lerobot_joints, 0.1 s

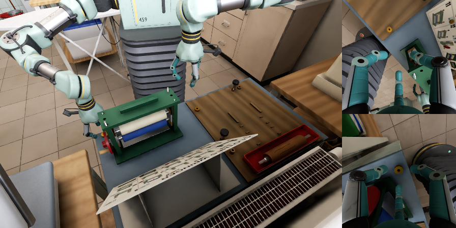R joints 71 51 -90 105 -134 95 60, 457 -277 771, -1 0 -100, -84 54 1, 58, tips 0 -37 146, 32 19 147, -32 19 146. L joints 103 31 -99 121 -112 99 70, 407 105 958, 1 0 -100, 98 21 1, 58, tips 0 37 146, 32 -19 146, -32 -19 146. Torso joints 331. Base. Camera 938 -23 1369, -66 7 -75, 13 99 -2
{"right_j1.pos": 70.7, "right_j2.pos": 51.2, "right_j3.pos": -90.0, "right_j4.pos": 105.0, "right_j5.pos": -133.9, "right_j6.pos": 94.5, "right_j7.pos": 59.7, "right_grip.pos": 41, "right_thumb_x.pos": 0.0, "right_thumb_y.pos": -37.0, "right_thumb_z.pos": 146.2, "right_index_x.pos": 31.7, "right_index_y.pos": 18.5, "right_index_z.pos": 146.8, "right_middle_x.pos": -32.1, "right_middle_y.pos": 18.7, "right_middle_z.pos": 146.4, "left_j1.pos": 103.5, "left_j2.pos": 31.4, "left_j3.pos": -99.0, "left_j4.pos": 120.6, "left_j5.pos": -112.0, "left_j6.pos": 99.0, "left_j7.pos": 69.7, "left_grip.pos": 40, "left_thumb_x.pos": 0.0, "left_thumb_y.pos": 36.7, "left_thumb_z.pos": 146.4, "left_index_x.pos": 31.8, "left_index_y.pos": -18.6, "left_index_z.pos": 146.3, "left_middle_x.pos": -31.6, "left_middle_y.pos": -18.7, "left_middle_z.pos": 146.3, "t1.pos": 331.2, "forward.pos": 0.0, "left.pos": 0.0, "turn_left.pos": 0.0}

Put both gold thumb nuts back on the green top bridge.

{"right_j1.pos": 70.7, "right_j2.pos": 51.2, "right_j3.pos": -90.0, "right_j4.pos": 105.0, "right_j5.pos": -133.9, "right_j6.pos": 94.5, "right_j7.pos": 59.6, "right_grip.pos": 41, "right_thumb_x.pos": 0.0, "right_thumb_y.pos": -37.2, "right_thumb_z.pos": 146.2, "right_index_x.pos": 31.6, "right_index_y.pos": 18.8, "right_index_z.pos": 146.7, "right_middle_x.pos": -32.3, "right_middle_y.pos": 18.9, "right_middle_z.pos": 146.5, "left_j1.pos": 98.6, "left_j2.pos": 39.2, "left_j3.pos": -104.1, "left_j4.pos": 128.2, "left_j5.pos": -119.0, "left_j6.pos": 95.1, "left_j7.pos": 68.9, "left_grip.pos": 41, "left_thumb_x.pos": 0.0, "left_thumb_y.pos": 36.8, "left_thumb_z.pos": 146.5, "left_index_x.pos": 32.5, "left_index_y.pos": -18.9, "left_index_z.pos": 146.1, "left_middle_x.pos": -31.9, "left_middle_y.pos": -18.8, "left_middle_z.pos": 146.3, "t1.pos": 331.1, "forward.pos": 0.0, "left.pos": 0.0, "turn_left.pos": 0.0}
